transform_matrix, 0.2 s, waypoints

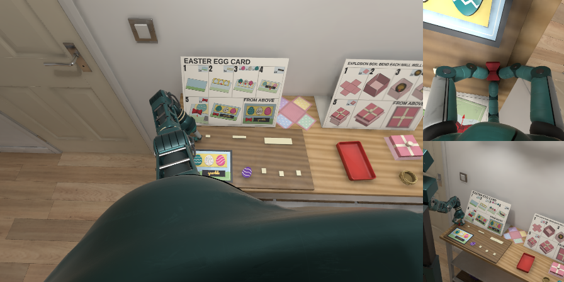R 539 -59 13, 0 0 -100, 59 81 0, 23, tips 0 -20 137, 17 10 137, -17 10 137. Base. Camera 91 -21 812, 44 -15 -88, -32 -95 0
matrix: -0.805 0.593 0.001 0.539 0.593 0.805 0.002 -0.059 0.001 0.002 -1.000 0.013; gripper: 0.023; thumb: 0.000 -0.020 0.137; index: 0.017 0.010 0.137; middle: -0.017 0.010 0.137
base: 0.000 0.000 0.000

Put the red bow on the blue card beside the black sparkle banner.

matrix: -0.805 0.593 0.001 0.538 0.593 0.805 0.002 -0.059 0.000 0.002 -1.000 0.013; gripper: 0.020; thumb: 0.000 -0.018 0.137; index: 0.014 0.008 0.137; middle: -0.014 0.008 0.137
